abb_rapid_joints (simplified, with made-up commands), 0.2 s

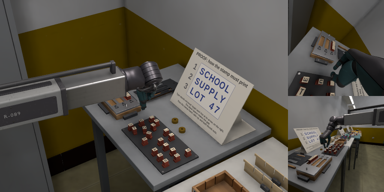R joints -1 87 172 37 -78 -80, 715 127 76, 1 1 -100, 25 97 1, 0, tips 16 35 120, 16 59 121, 6 35 84, -9 31 76, -18 31 68. Torso joints 693. Base. Camera 237 -1026 963, 32 76 -56, 91 -41 -4
MoveAbsJ [-1.2,86.7,172.0,36.9,-77.7,-79.8], v10, fine, tool0;
g_MoveTo 0.0;
Set_thumb [15.9,35.4,119.8];
Set_index [16.3,58.6,121.2];
Set_middle [6.3,35.2,84.1];
Set_ring [-8.5,30.6,76.2];
Set_little [-17.8,31.4,67.9];
Set_torso [692.7];
Set_base [0.0,0.0,0.0];

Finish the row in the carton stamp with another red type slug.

MoveAbsJ [2.5,86.6,215.4,37.1,-91.0,-96.7], v1000, fine, tool0;
g_MoveTo 8.8;
Set_thumb [15.0,28.7,121.9];
Set_index [15.2,68.6,122.6];
Set_middle [6.3,36.4,87.1];
Set_ring [-8.7,31.5,77.6];
Set_little [-18.0,32.3,70.9];
